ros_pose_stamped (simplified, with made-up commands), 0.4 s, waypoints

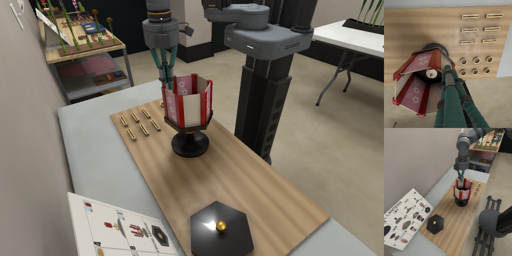R 549 132 258, 0 0 -100, 64 -77 0, 6. Base. Camera 809 723 594, -39 -67 -63, -85 53 -3
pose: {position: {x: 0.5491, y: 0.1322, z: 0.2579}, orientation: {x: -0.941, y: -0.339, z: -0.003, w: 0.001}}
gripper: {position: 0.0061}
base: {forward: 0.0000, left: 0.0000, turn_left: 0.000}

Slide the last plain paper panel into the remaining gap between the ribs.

pose: {position: {x: 0.5495, y: 0.1321, z: 0.2573}, orientation: {x: -0.941, y: -0.340, z: -0.004, w: 0.003}}
gripper: {position: 0.0203}
base: {forward: 0.0000, left: 0.0003, turn_left: 0.000}
